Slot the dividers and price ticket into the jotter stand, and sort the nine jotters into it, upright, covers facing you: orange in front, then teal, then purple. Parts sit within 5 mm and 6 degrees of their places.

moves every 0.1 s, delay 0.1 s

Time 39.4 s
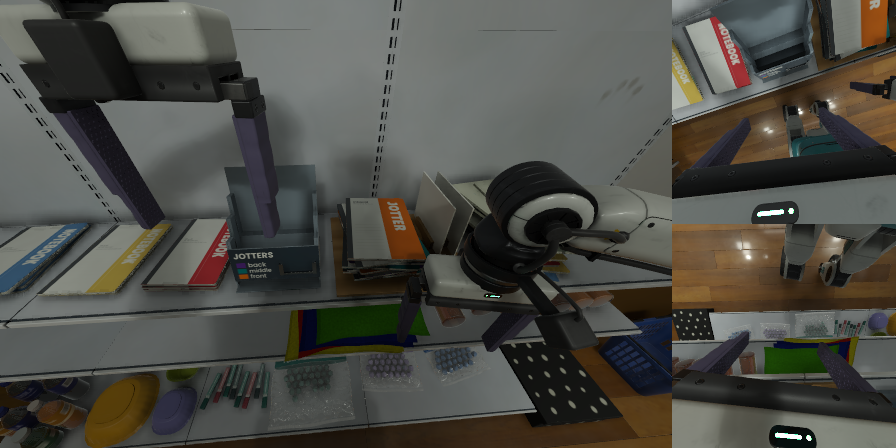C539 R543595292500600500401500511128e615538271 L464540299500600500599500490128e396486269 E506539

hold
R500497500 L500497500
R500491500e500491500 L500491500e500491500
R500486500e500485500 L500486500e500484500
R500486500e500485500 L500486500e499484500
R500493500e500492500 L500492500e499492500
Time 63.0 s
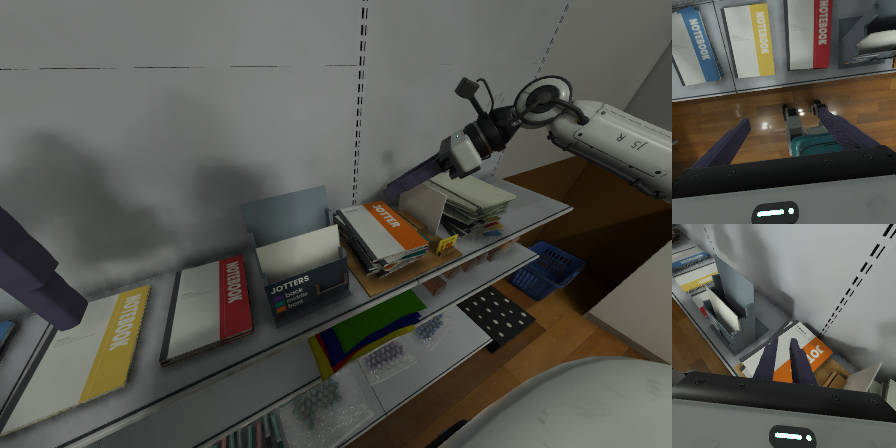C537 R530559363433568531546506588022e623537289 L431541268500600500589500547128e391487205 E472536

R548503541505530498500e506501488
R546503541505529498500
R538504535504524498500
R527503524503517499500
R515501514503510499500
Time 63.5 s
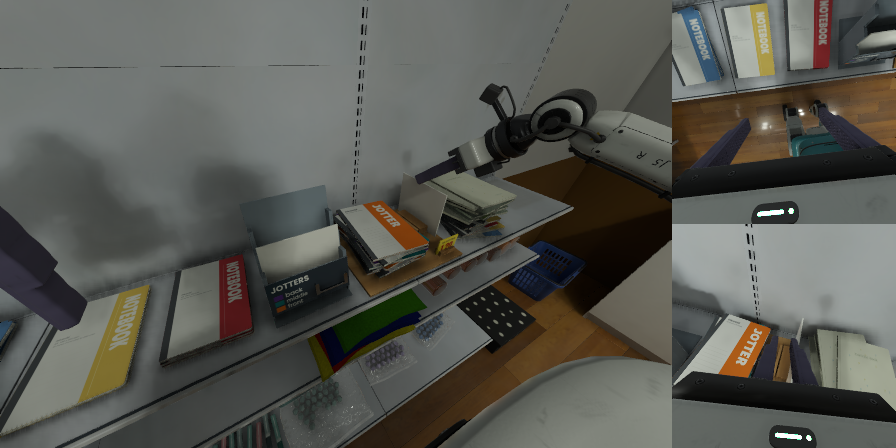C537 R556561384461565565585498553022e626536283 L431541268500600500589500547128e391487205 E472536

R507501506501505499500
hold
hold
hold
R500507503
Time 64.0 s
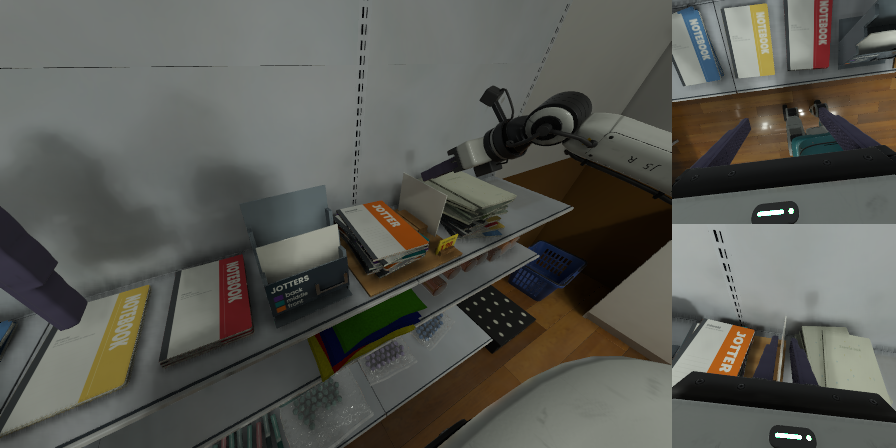C537 R560561388468564569589496545022e625536283 L431541268500600500589500547128e391487205 E472536

R500513507500500501500
R500516507
R500516505
R499514503
R499511501500500500478
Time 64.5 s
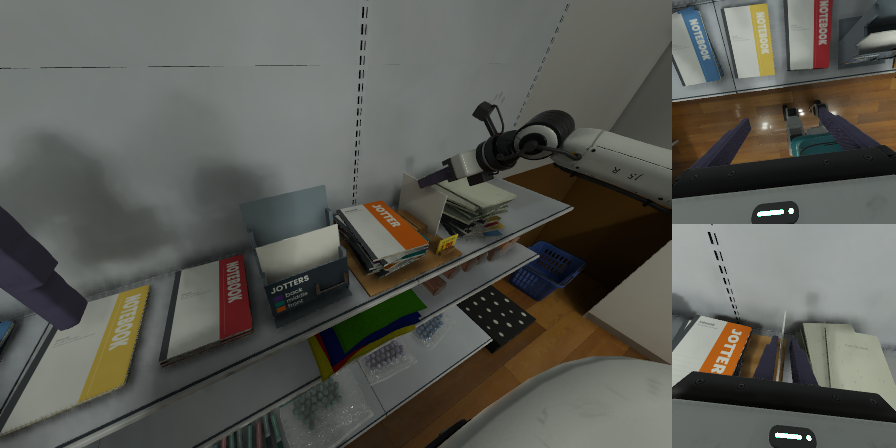C537 R560568391467564569589497545022e625536284 L431541268500600500589500547128e391487205 E472536

R500507500
hold
R500500500
R500499500
R501491501500500501500
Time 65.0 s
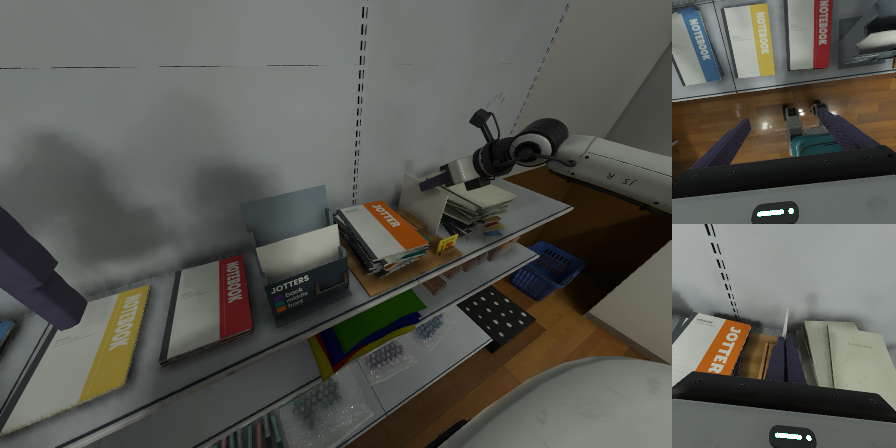C537 R559571391467564569589497545002e625536284 L431541268500600500589500547128e391487205 E472536

R502481501499500502500
R500474497499498502500
R494471491499494501500
R484467479498487501500
R474464467497481502500
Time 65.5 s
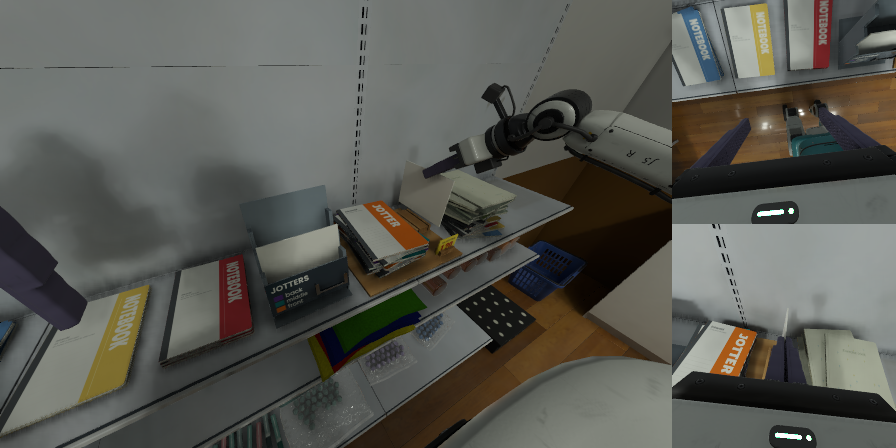C537 R558559388461565565586500551002e625536284 L431541268500600500589500547128e391487205 E472536

R468463460496477502500
R465464457496475502500
R462468456496474502500
R460471456495473502500
R457475456495472502500
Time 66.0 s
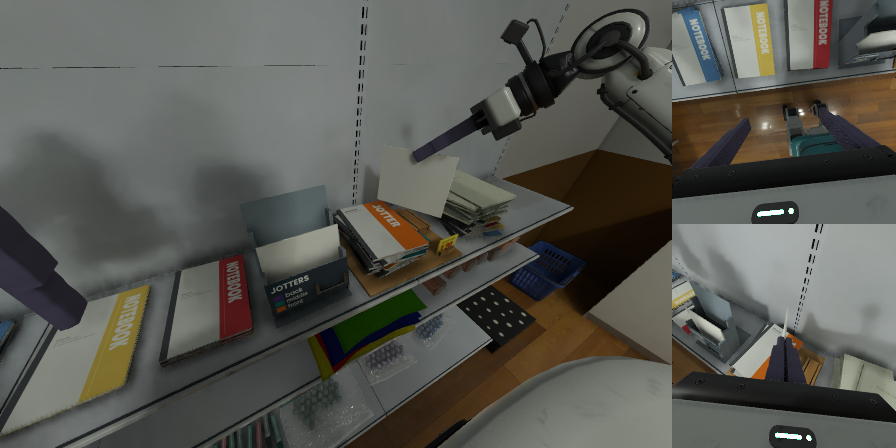C537 R540540366436567538556508582002e622537290 L431541268500600500589500547128e391487205 E472536

R453479458495472502500e475497533
R448484463495472502500e469495537
R445488468495471502500e461494540
R443494476496472503500e454497541
R442497482497473503500e450498537
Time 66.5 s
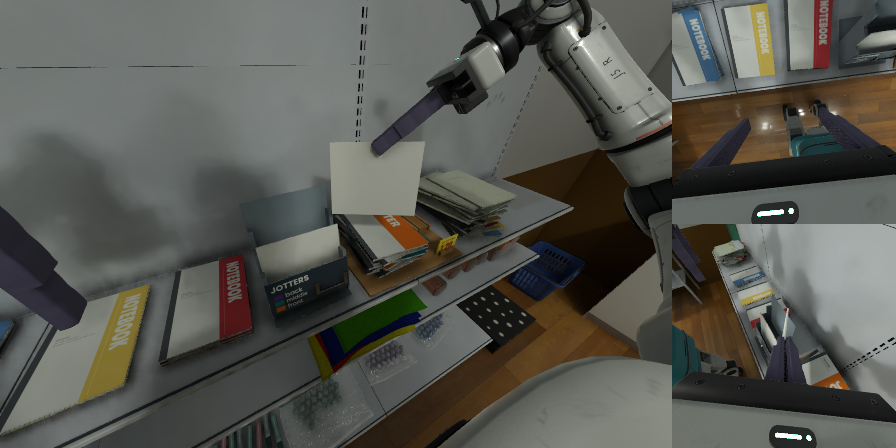C537 R513530346425566493506517598002e607535309 L431541268500600500589500547128e391486205 E472536

R441502487497475503500
R442505492498477503500
R447507495499480502500
R456508498499484502500
R472510502499490502500
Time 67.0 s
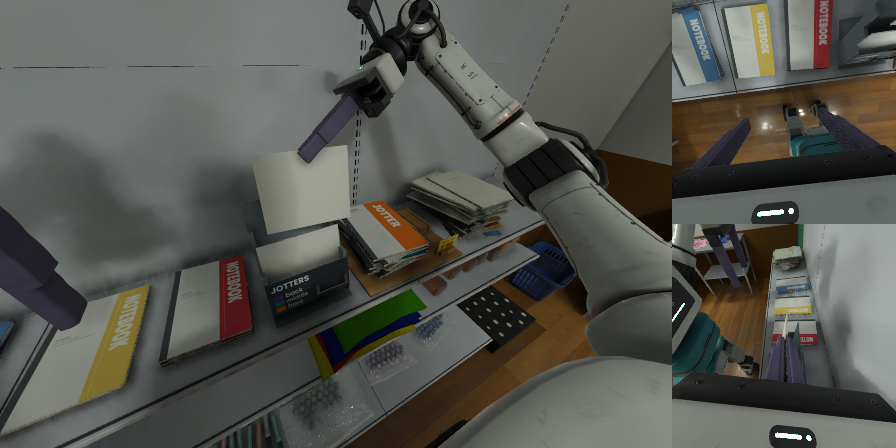C537 R482533340434562458462521590002e576534326 L431541268500600500589500547128e392487205 E472536

R486512505500496501500
R496508504
hold
hold
hold
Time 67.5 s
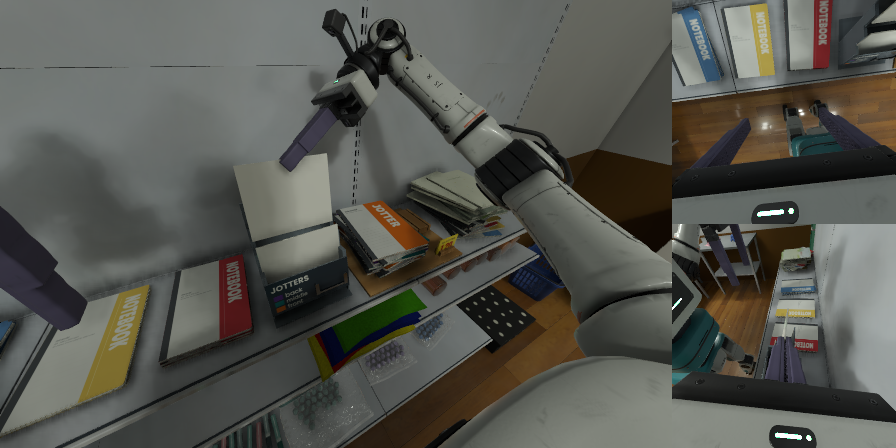C537 R477536342436561453456521587002e566535329 L431541268500600500589500546128e391487205 E472536

hold
R500504503499500501500
R500507504499501502500
R499508503
R500507502
R500507502
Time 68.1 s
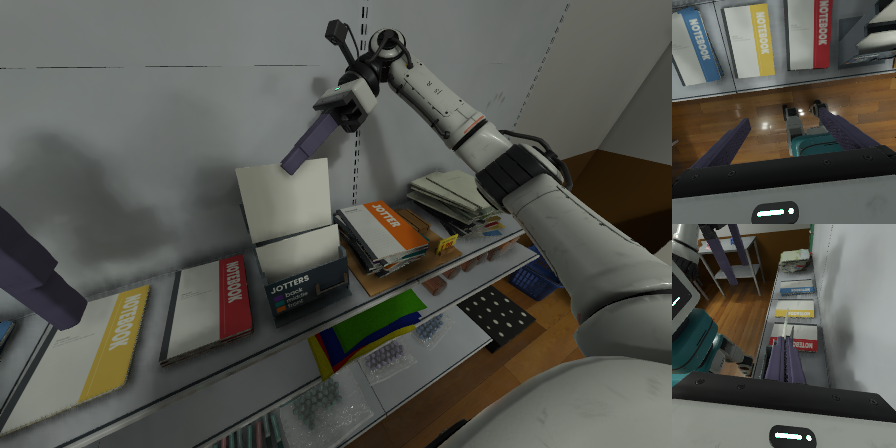C537 R477539343434559453456521587002e567537329 L431541268500600500589500547128e391487205 E472536

R500506501
R501504501
R501503502502500499500
R499503501502500498500
R497504500503500497500
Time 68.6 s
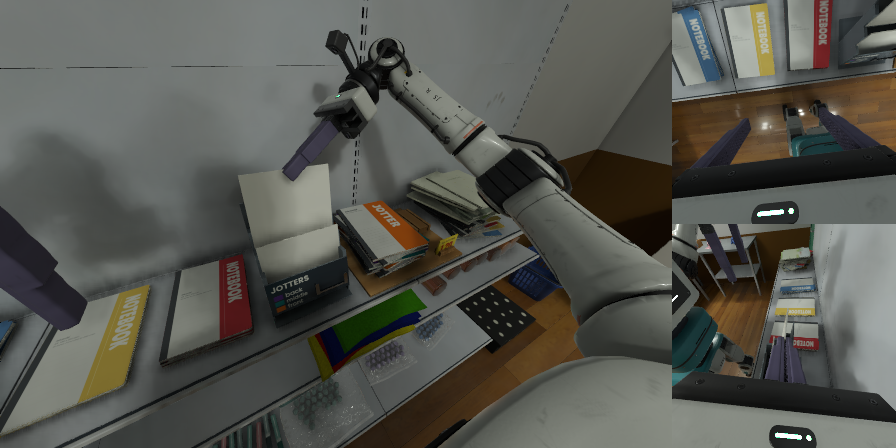C537 R477541343435559453456522587002e567538329 L431541268500600500589500547128e391487205 E472536

R497505498503500497500
R498506498
R499504499
hold
R500500501
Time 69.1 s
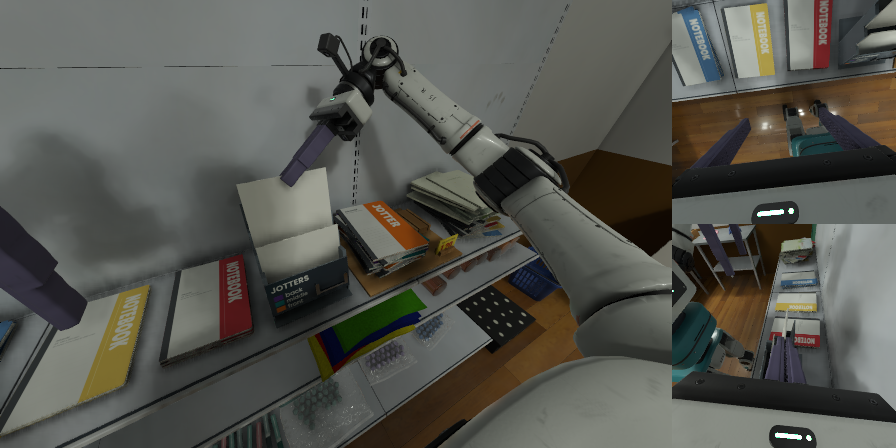C537 R476544342438563454456521587002e567538329 L431541268500600500589500547128e391487205 E472536

hold
R500501501
R501508499
R501516497
R502523496
R502527496
R503528495
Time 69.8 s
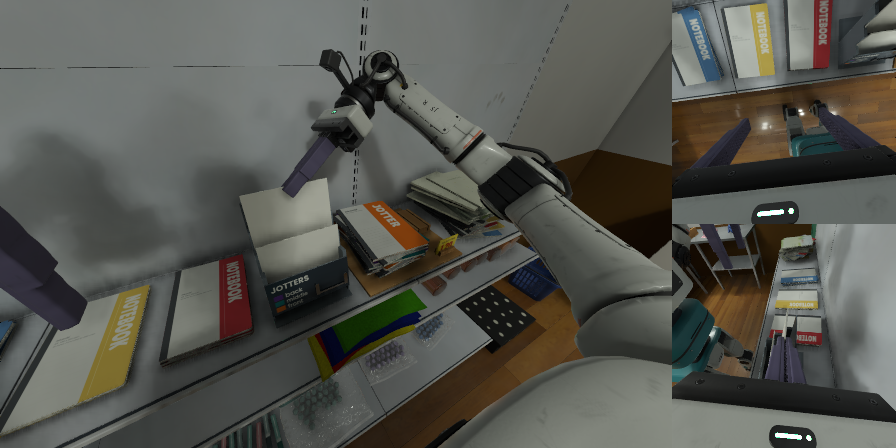C537 R477550340437563454456521588002e570541328 L431541268500600500589500546128e391487205 E472536

R502526496
R502519497
R501512498
R500506499
hold
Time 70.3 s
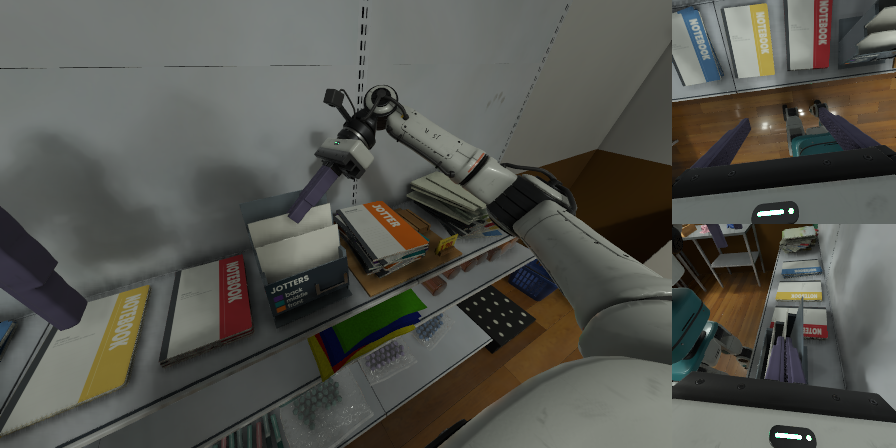C537 R478561338437563454456521588002e575547326 L431541268500600500589500547128e391487205 E472536

hold
R500501501500500500510
hold
hold
hold
hold
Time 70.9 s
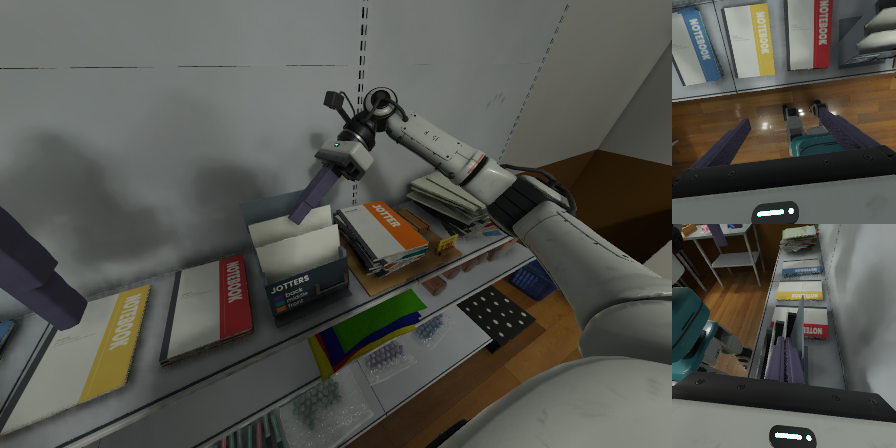C537 R478562338438563454456521587010e575548327 L431541268500600500589500547128e391487205 E472536

hold
R501495502
R502486504
R510479507502497500500
R524479508506491499500
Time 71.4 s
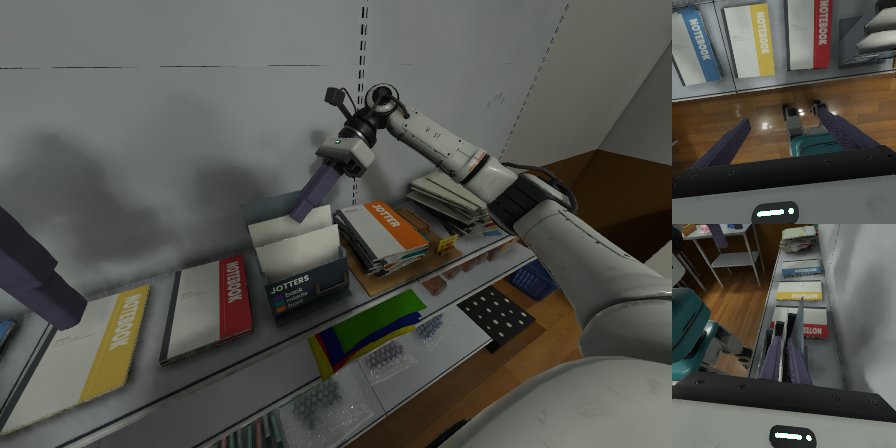C537 R479558339438563454456520587012e574545327 L431541268500600500589500547128e391487205 E472536

R539485508510484499500
R551492509514479499500e504482499 Le500500501
R557499510516476498540e510479497
R557505510516475498540e514478495
R555510510516475498540e519472492
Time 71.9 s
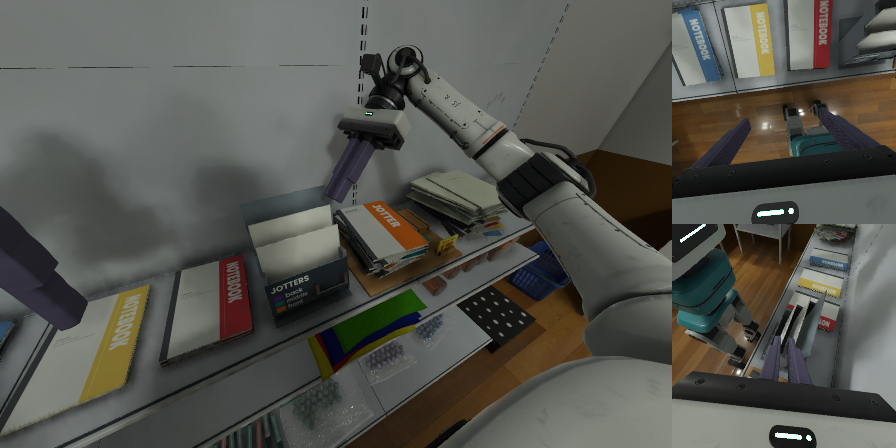C537 R500553343453574451432505573012e576538326 L431541268500600500589500547128e391487205 E472536

R556515511516474498540e523469488
R558519511516474498540e526476486
R558522511517474498534e527484485
R557524511517473497500e528495484
R556524511517473497500e528506485
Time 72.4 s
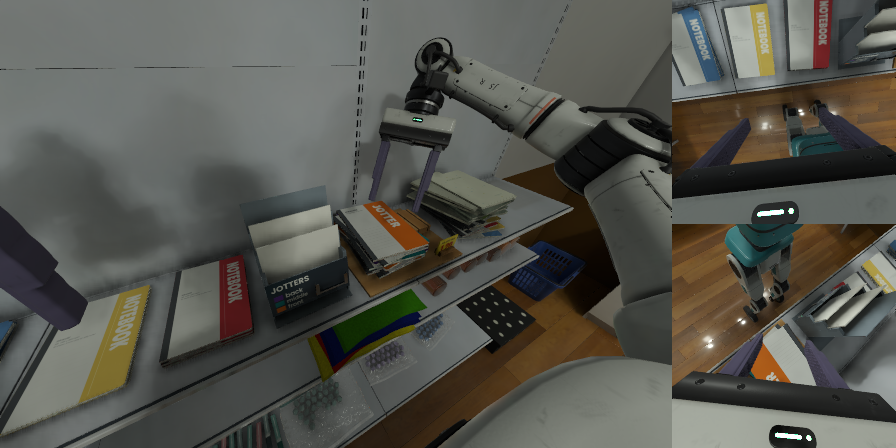C537 R531561349477589460406491532082e589525320 L431541268500600500589500547128e391487205 E472536

R554525511517474498500e531510482
R552528511517474498500e533513478
R549530510516474498500e533515475
R544533508516475498500
R537531507514478498500
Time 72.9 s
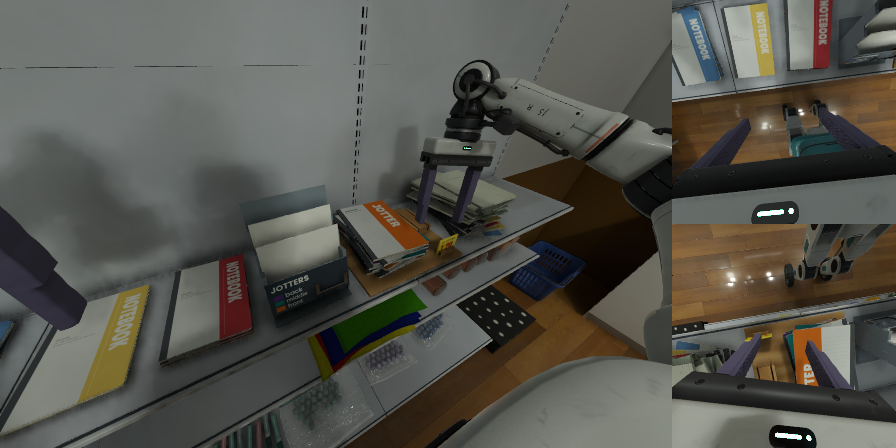C537 R560576355495598483402492480082e607531309 L431541268500600500589500546128e391487205 E472536

R527523505510484498500
R515514503506490499500
R506506501
hold
hold
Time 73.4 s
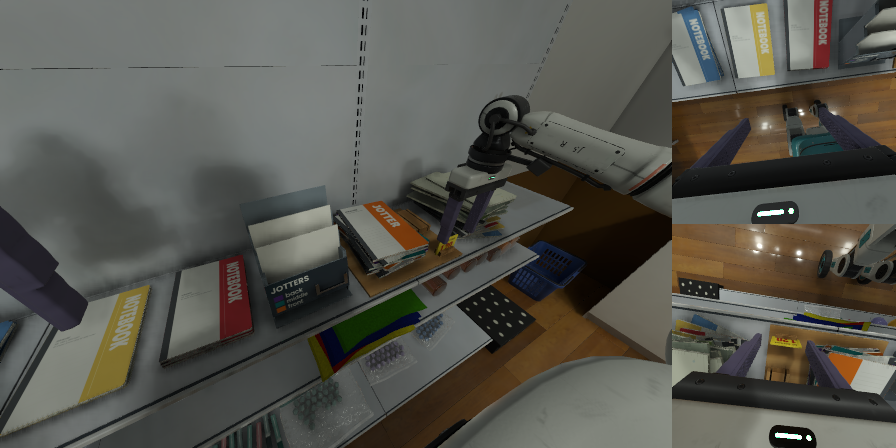C537 R573587357500600499411500455082e616536299 L431541268500600500589500547128e391487205 E472536

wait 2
R498506499501500500496
R496511498
R497513498
R499512500
R500511500
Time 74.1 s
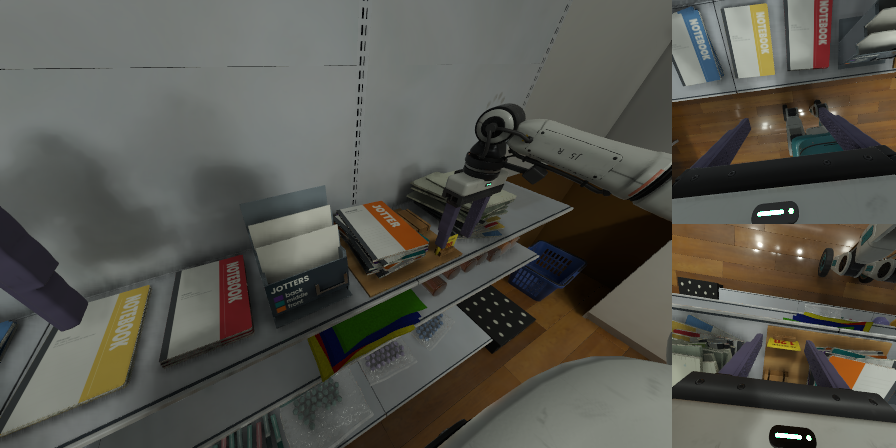C537 R571591356500600500411500455078e617537298 L431541268500600500589500547128e391487205 E472536

R500509500501500500496
hold
R500501500500500501496
hold
R500500500500500500496
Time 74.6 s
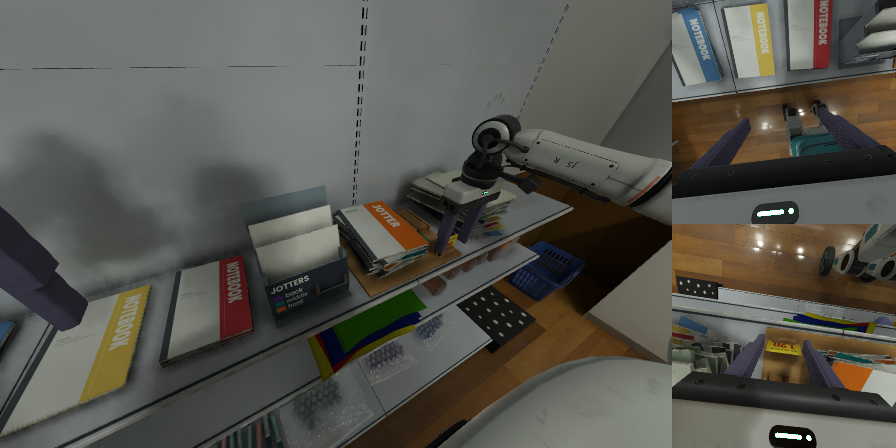C537 R571595356500600501411500455070e617538297 L431541268500600500589500547128e391487205 E472536

hold
R500500500500500500496
hold
R500500500500500500496
hold
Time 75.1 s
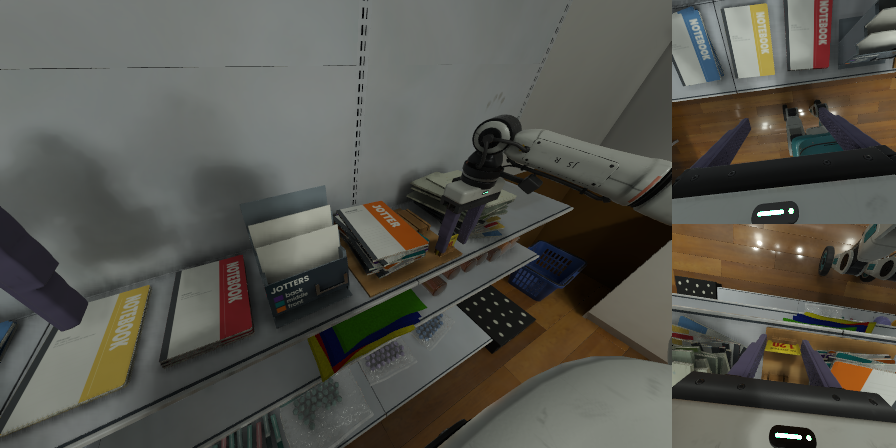C537 R571595356500600500411500455063e617538297 L431541268500600500589500547128e391487205 E472536

R500499500
R500491500
R500481499
R502473493
R501468486498500499500
R490466476497500498500
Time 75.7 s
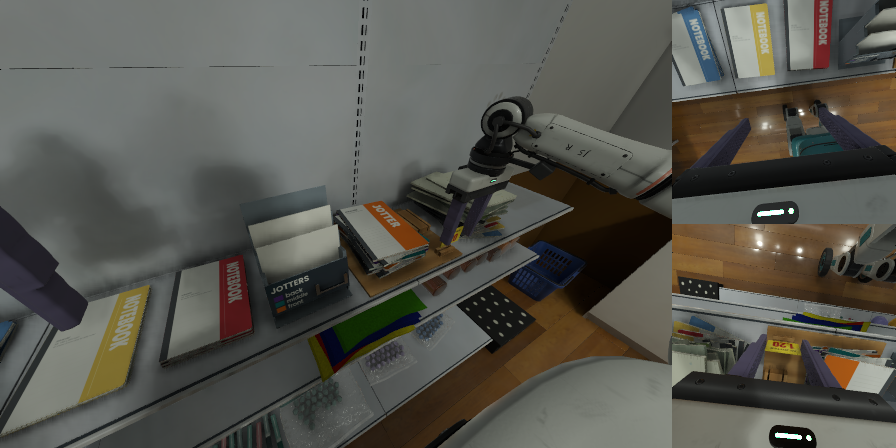C537 R572586354500600501411500455063e617537297 L431541268500600500589500547128e391487205 E472536

R475468469496499498500
R460478470
R449490474497500499500e481487521
R443497477497500499500e475484525
R441499479497500499500e470483527
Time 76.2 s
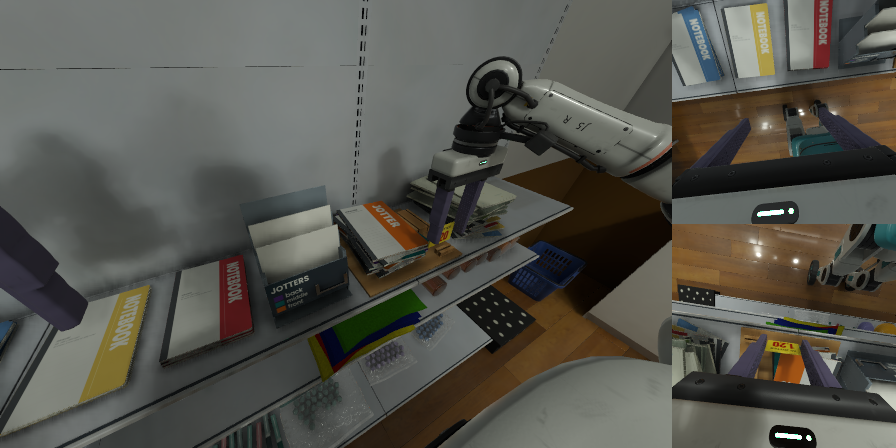C537 R553574340503600496411501455063e612533303 L431541268500600500589500547128e391487205 E472536

R441501479497501500500
R441501479497501500500
R441502480
R440503481498500500500e454488523
R441505481498500500500e451489520
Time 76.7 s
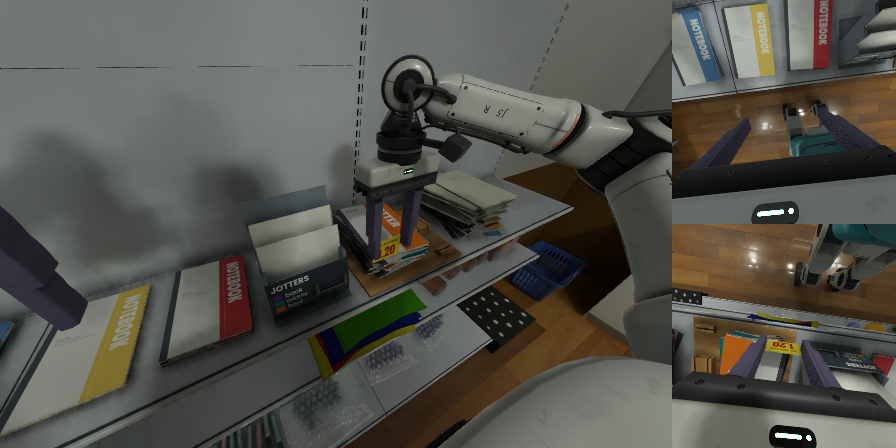C537 R521574329505600492411501455063e592524318 L431541268500600500589500547128e391487205 E472536

R444507483498500500500e452491516
R455509488e460496511
R468509494499500501500e473498506
R482510501e484503504
R492510505e495504502
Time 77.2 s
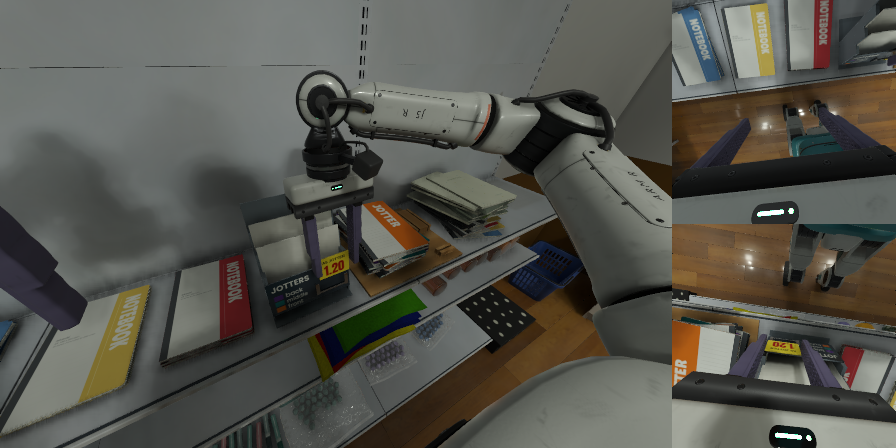C537 R498578323506599489411501455063e569520326 L431541268500600500589500547128e391487205 E472536

R497508504
hold
hold
hold
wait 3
R500501502500501502500
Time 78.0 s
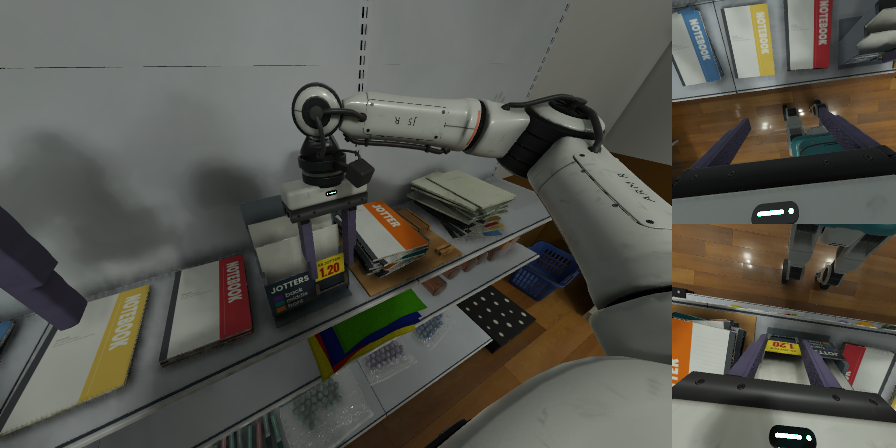C537 R497580324505599489411500455063e568521326 L431541268500600500589500547128e391487205 E472536

R500502503499501504500
R501504502499500504500
R500505502500500503500
R500505502
R500504502501500500500
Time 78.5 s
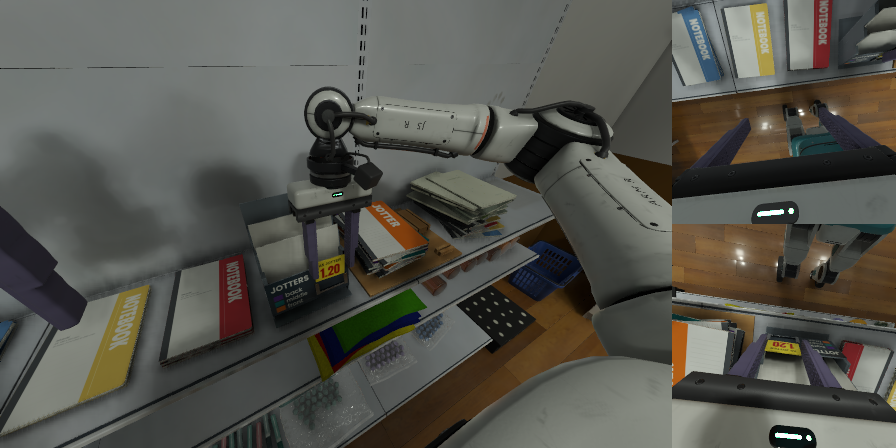C537 R497582325500599488410495456063e571523326 L431541268500600500589500547128e391487205 E472536

R500504501502500498500
R499503501502499497500
R499504500501500497500
R499505500500500497500
R500507499
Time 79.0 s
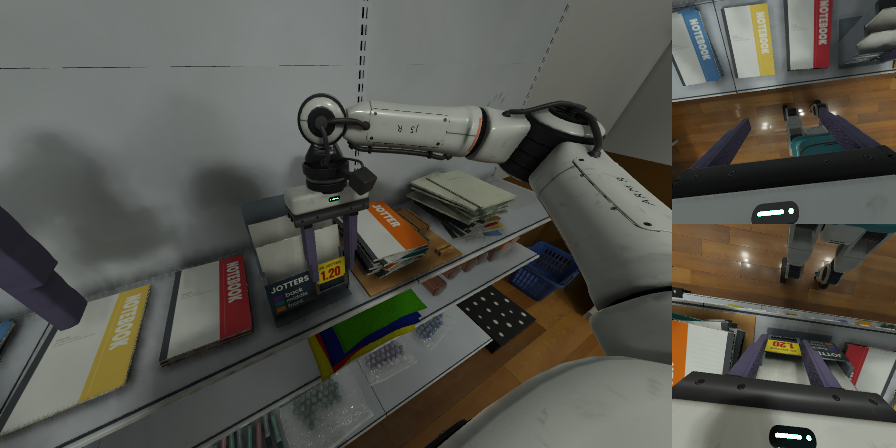C537 R497583324504599489410499455063e569523327 L431541268500600500589500547128e391487205 E472536

R500508499499500499500
R500508499
R500506499499500499500
R500504500
hold
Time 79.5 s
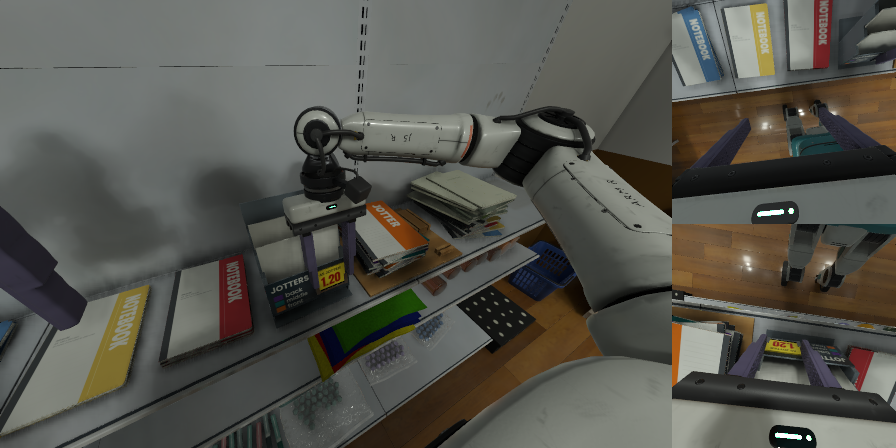C537 R497587324507599487411500455063e568525327 L431541268500600500589500547128e391487205 E472536

hold
hold
R500500500500500500515
hold
hold
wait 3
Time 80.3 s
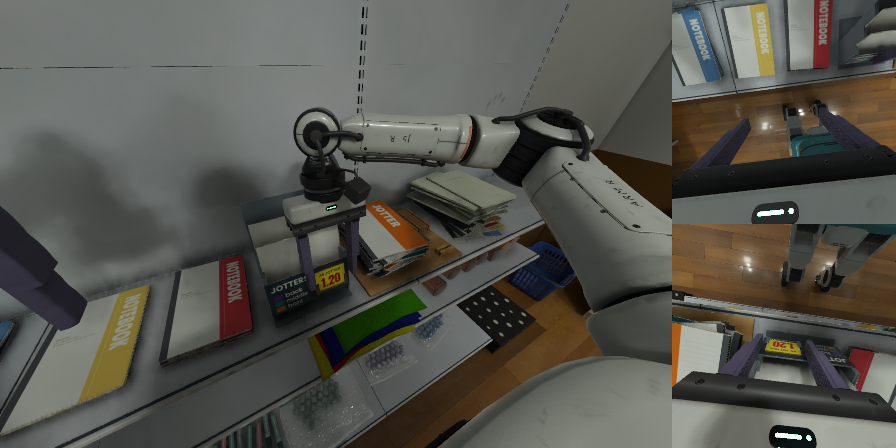C537 R497587324507599487411500455078e567525327 L431541268500600500589500547128e391487205 E472536

R501495500
R501486498
R504477499501504500500
R509471503501509501500
R516466509501516501540
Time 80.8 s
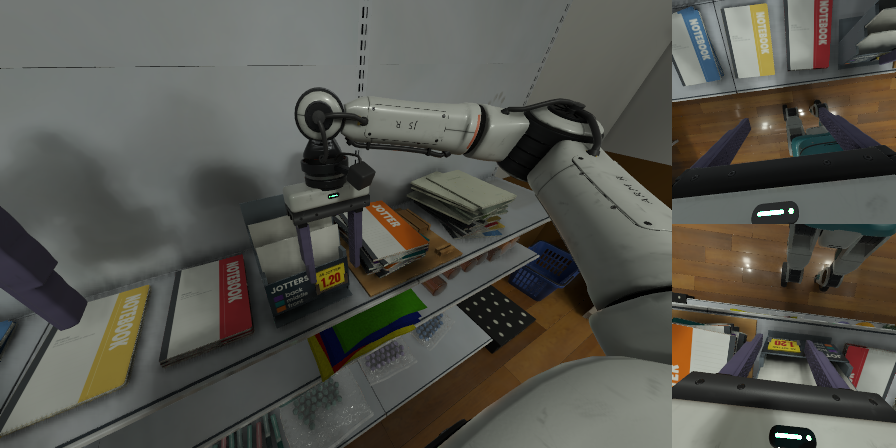C537 R499580324506599488409500459078e568523326 L431541268500600500589500547128e391487205 E472536

R521463513502523500540
R524465516502527500540e523485489
R525472518502528500540
R524482520502528500540
R522492523502528499529
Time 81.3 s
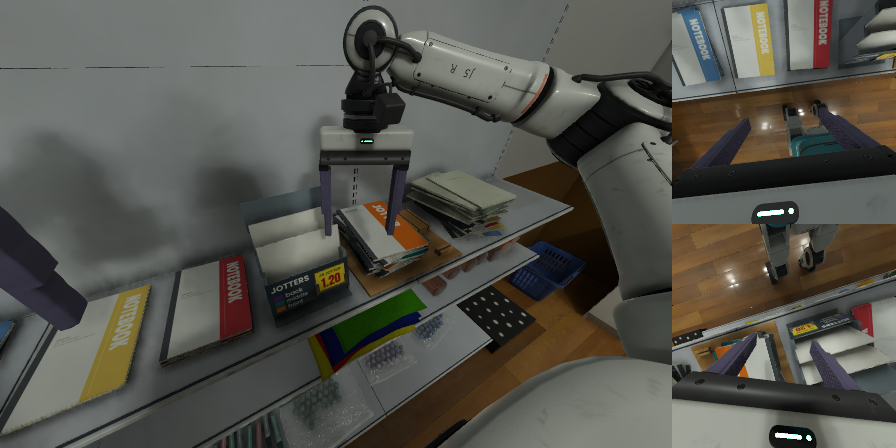C537 R511562332499600490400500504110e580516322 L431541268500600500589500547128e391487205 E472536

R520500525502528499500
R517507526502528499500
R515513528502528498500
R512517530502528498500e504503499
R510519531502528498500
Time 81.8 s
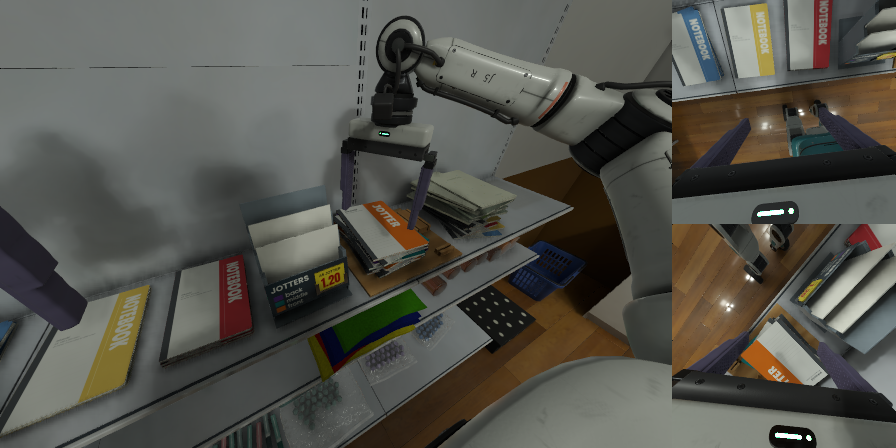C537 R520565346497600494416501555128e587518319 L431541268500600500589500547128e391487205 E472536

R509521532502528498500
R509523531502527498500
R508523528503526498500
R507519522503521498500
R505513515502514499500
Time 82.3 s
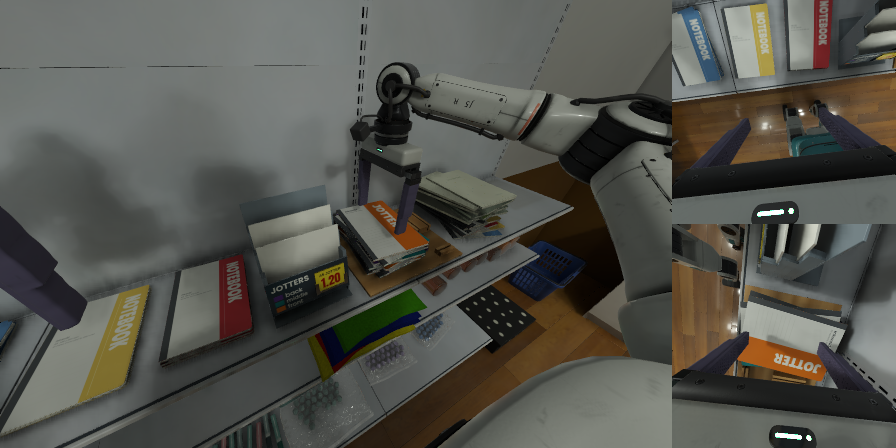C537 R525577362499600498454501589128e586521320 L431541268500600500589500547128e391487205 E472536

R503507509501508500500
R500503504501503500500
hold
hold
R500500500500500500500
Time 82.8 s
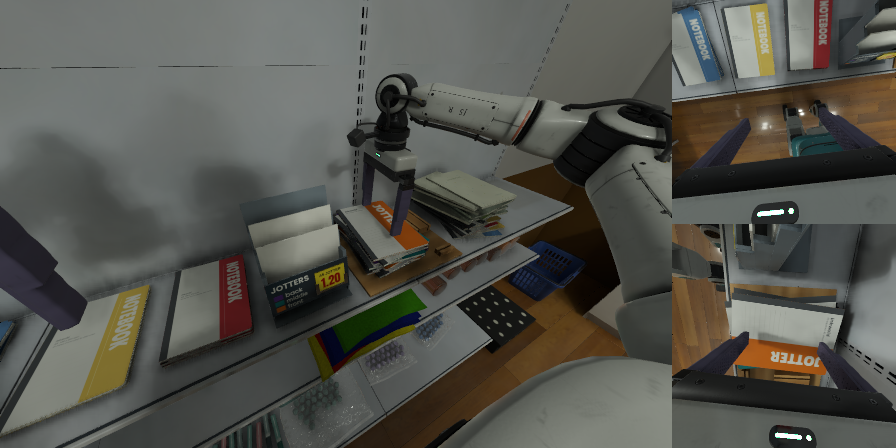C537 R526580365500600500464500593128e586523321 L431541268500600500589500547128e391487205 E472536

R500503500
R500508501
R500512501
R499512501
R499510500
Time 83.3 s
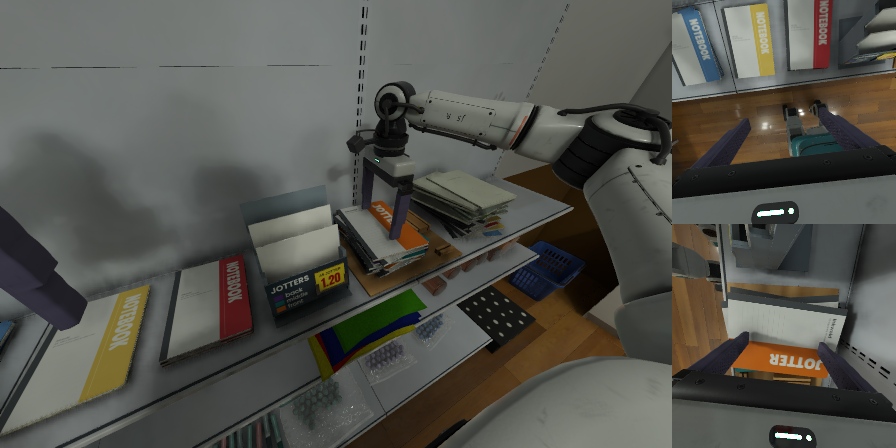C537 R526583366500600500464500593128e586524321 L431541268500600500589500547128e391487205 E472536

R500508500
R501506499500503500500
R502505497500508500500
R505505495500516500500e506498497
R507505493500524500500
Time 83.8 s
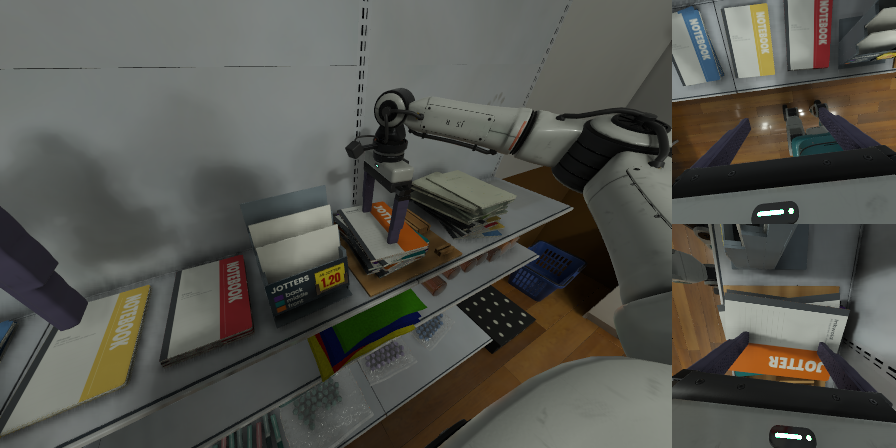C537 R526585365500600500471500596128e586525321 L431541268500600500589500547128e391487205 E472536

R508505490500528500500
R509505490500530500500
R509505490499531500500
R509505490499532500500
R509505490500532500500
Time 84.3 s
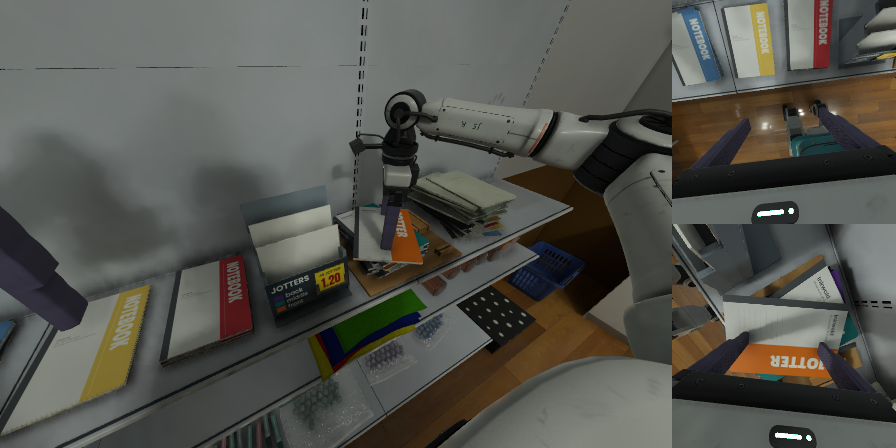C536 R530585360500600500522500597128e592525319 L431541268500600500589500547128e391487205 E472536

R508505489500531499500
R506505488499531499500e509499494
R505505488499532500500e509500494
R504505488499532500500e508501495
R504505487499531499500e508502495
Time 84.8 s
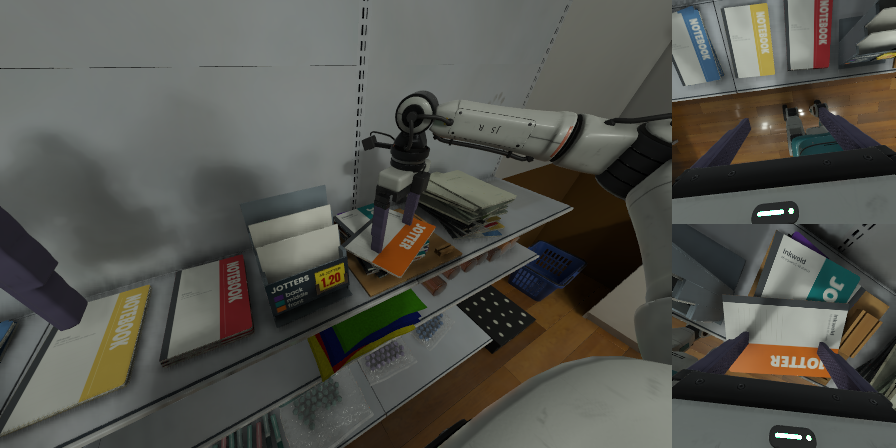C536 R533585354499600500572500569128e597525315 L431541268500600500589500547128e391487205 E472536

R504505487499531499500e508502495
R505505488499530500500e507501495
R504505490499525500500
R503505492499519500500
R502505495499512499500
